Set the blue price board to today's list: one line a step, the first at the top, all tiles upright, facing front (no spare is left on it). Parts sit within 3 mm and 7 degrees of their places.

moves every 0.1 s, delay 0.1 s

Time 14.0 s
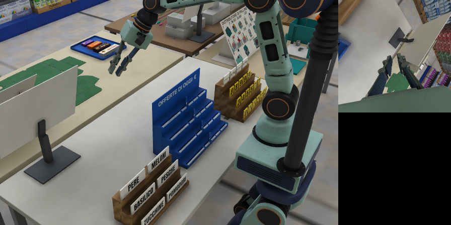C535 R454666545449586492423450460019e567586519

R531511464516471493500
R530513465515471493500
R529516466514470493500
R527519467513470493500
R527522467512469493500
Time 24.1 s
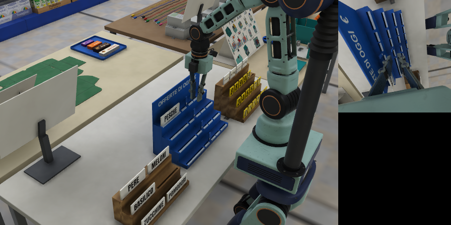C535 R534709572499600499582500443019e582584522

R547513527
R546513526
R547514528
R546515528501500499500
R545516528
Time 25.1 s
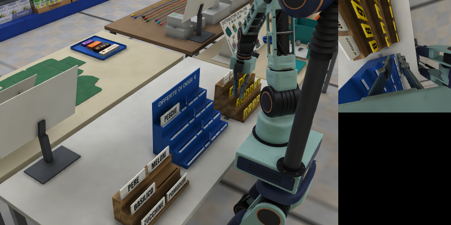C535 R584726602499600499582500443019e588590546

R533519525
R527519523
R522518519501500499500
R516515515
R508511509
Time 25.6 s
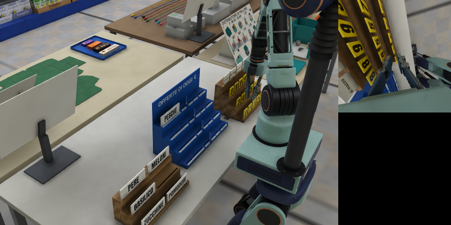C535 R598735613500600499582500443019e591597558

R503508503
hold
hold
hold
hold
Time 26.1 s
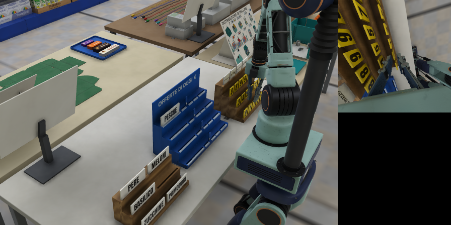C535 R601739616500600500582500443019e592600561

hold
R496509501
R494519501
R495524501
R499523500500501500500
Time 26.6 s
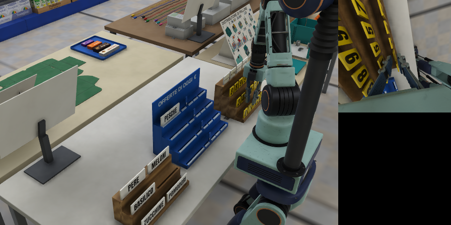C535 R599744616500600500582500443019e591602564

R500517499
R500509500
hold
hold
R500500500
hold
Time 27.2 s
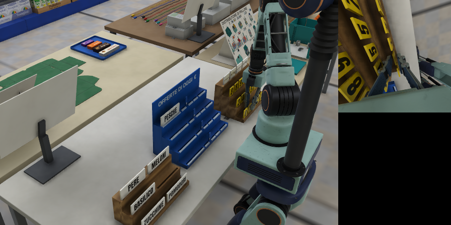C535 R599750616500600500582500443019e592606569

hold
R500500500500500500481
hold
hold
hold
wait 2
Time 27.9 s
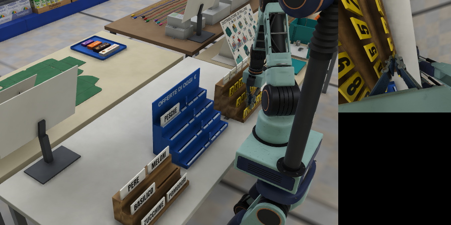C535 R599750616500600500582500443004e592606569

R500493500
R500481500
R499470501
R497465503
R493464501
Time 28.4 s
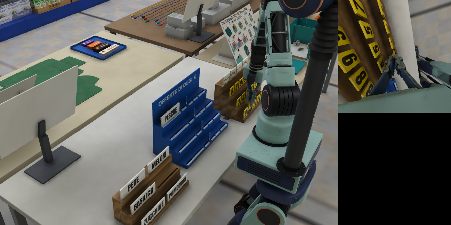C535 R599743616500600501582500442003e592602564

R487464496
R479467489
R472468483
R466472479
R462474476
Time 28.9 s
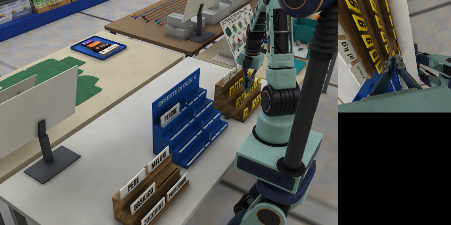C535 R588722611500600501582500442003e587590545

R460477474
R458480473
R456482472
R455484472
R454486471
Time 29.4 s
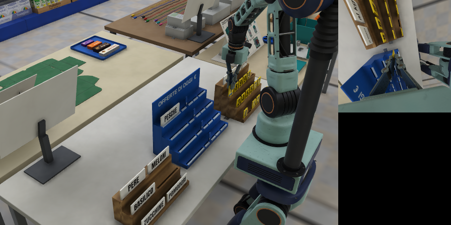C535 R565711597501600501582500442003e585585529

R454487471
R454489472
R453490472
R454492473499499501500
R457494476
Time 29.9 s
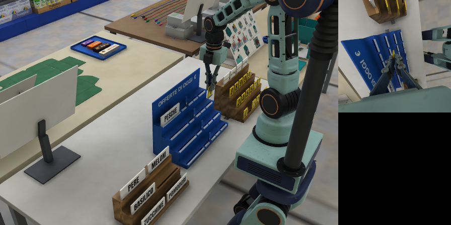C535 R540704581501600501582500443003e582584523

R460497479
R462499483
R466503489
R471507496
R481513499
